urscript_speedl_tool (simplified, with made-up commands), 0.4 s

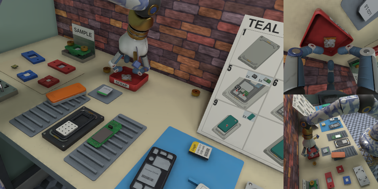R -23 372 693, -18 93 32, -90 -28 33, 40, tips 0 -29 133, 24 14 132, -24 14 133. Base. Camera 407, 4 57 82, 100 -7 0

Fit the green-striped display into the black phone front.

speedl(in_tool([0.061, 0.021, -0.048, 0.22, -0.08, 0.39]), a=5)
rq_move(183)
set_thumb([0.000, 0.000, 0.000])
set_index([0.000, 0.000, 0.000])
set_middle([0.000, 0.000, 0.000])
set_base([0.000, 0.000, 0.000])
